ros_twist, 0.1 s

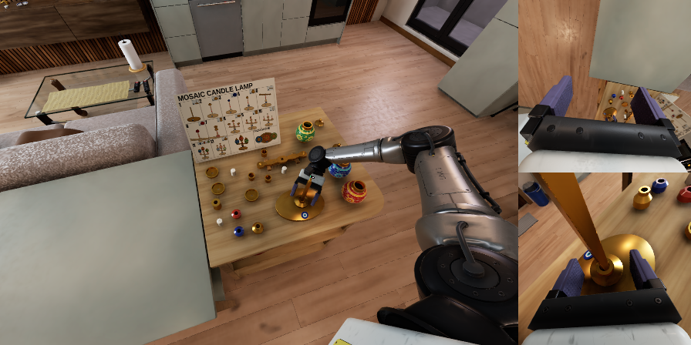R 344 -390 56, -30 82 -48, 94 35 0, 74. L 420 311 445, 0 0 -100, 93 -36 0, 94. Base. Camera 212 -46 749, 40 -36 -84, -66 -75 0

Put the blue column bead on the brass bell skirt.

right_twist: {linear: {x: 0.067, y: -0.096, z: 0.093}, angular: {x: -0.03, y: -0.03, z: 0.09}}
right_gripper: {position: 0.074}
left_twist: {linear: {x: 0.000, y: 0.000, z: 0.000}, angular: {x: 0.00, y: 0.00, z: 0.00}}
left_gripper: {position: 0.094}
cmd_vel: {linear: {x: 0.000, y: 0.000}, angular: {z: 0.00}}
